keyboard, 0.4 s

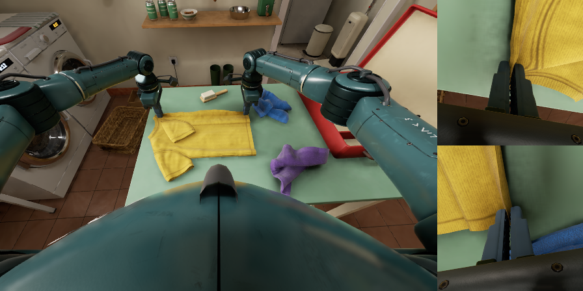R 113 470 513, -1 100 0, -6 0 100, 4. L -240 469 495, -1 100 0, 5 0 -100, 4. Base. Head 0 54. Camera 496, 0 81 58, 100 0 0

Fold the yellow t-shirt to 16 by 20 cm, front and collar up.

R> f2 w2 x1 L> f2 w2 x1
